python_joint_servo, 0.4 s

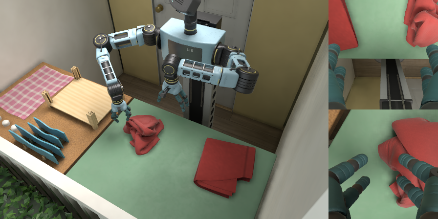R joints 83 60 -104 110 -101 72 101, 431 -246 109, 0 0 -100, -66 75 0, 40, tips 19 -28 131, 19 28 131, -19 28 131, -19 -28 131. L joints 111 35 -87 108 -69 98 -15, 402 87 371, 0 0 -100, 0 -100 0, 112, tips 19 66 131, 19 -66 131, -19 -66 131, -19 66 131. Torso joints 744. Base. Camera 1150 541 1282, -56 -38 -74, -51 86 -6
right.servo_j([1.452, 1.039, -1.817, 1.924, -1.757, 1.263, 1.769])
right.gripper.move(0.040)
right.move_thumb(0.019, -0.028, 0.131)
right.move_index(0.019, 0.028, 0.131)
right.move_middle(-0.019, 0.028, 0.131)
right.move_ring(-0.019, -0.028, 0.131)
left.servo_j([1.933, 0.607, -1.526, 1.879, -1.208, 1.716, -0.265])
left.gripper.move(0.112)
left.move_thumb(0.019, 0.066, 0.131)
left.move_index(0.019, -0.066, 0.131)
left.move_middle(-0.019, -0.066, 0.131)
left.move_ring(-0.019, 0.066, 0.131)
torso.move(0.744)
base.move(0.000, 0.000, 0.000)

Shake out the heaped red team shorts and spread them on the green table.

right.servo_j([1.447, 1.036, -1.811, 1.909, -1.751, 1.227, 1.554])
right.gripper.move(0.030)
right.move_thumb(0.019, -0.026, 0.131)
right.move_index(0.019, 0.025, 0.131)
right.move_middle(-0.019, 0.025, 0.131)
right.move_ring(-0.019, -0.025, 0.131)
